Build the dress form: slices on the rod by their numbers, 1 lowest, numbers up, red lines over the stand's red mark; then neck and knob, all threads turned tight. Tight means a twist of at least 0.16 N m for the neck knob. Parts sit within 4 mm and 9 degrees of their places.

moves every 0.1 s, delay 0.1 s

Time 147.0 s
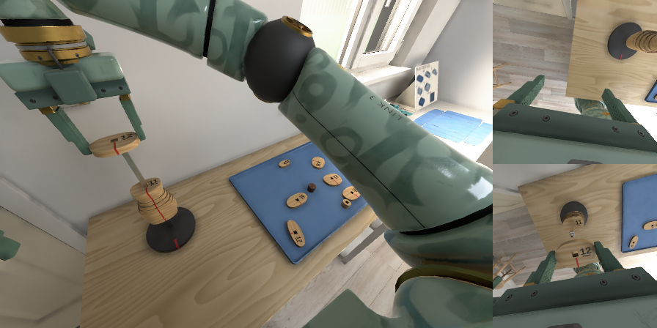C541 R442544312500600500584500555071e510513313 L408559266500600501588500547110e375516203 E472542

R495514507
R499517503
R501517501
R500518499503500502500
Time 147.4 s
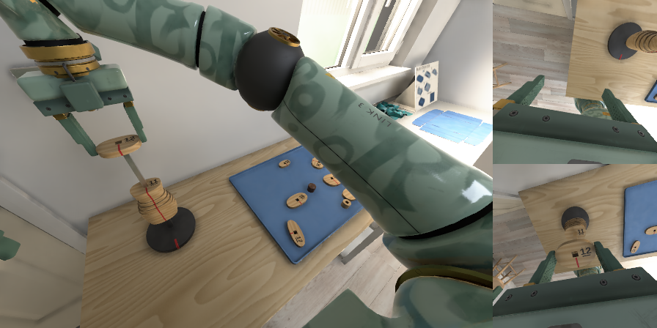C541 R439550316500600500584500555071e508516312 L408559266500600501588500547110e375516203 E472542

R500519500506500504500
R500518501510500506500
R500517501513500508500
R500516501514500509500
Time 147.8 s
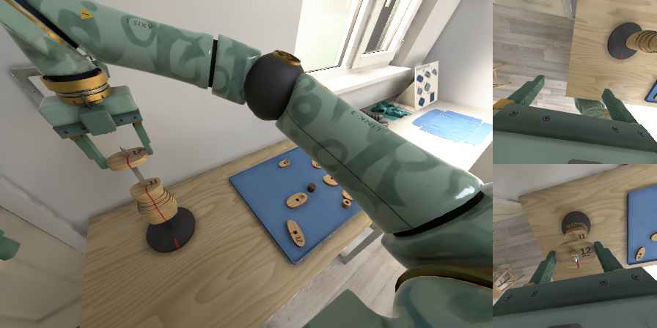C541 R439557316495600508584500555071e511522317 L408559266500600501588500547110e375516203 E472542

R501516501515500509500
R500516501515500509500
R500516500514500509500
R500519500511500507500e508506506
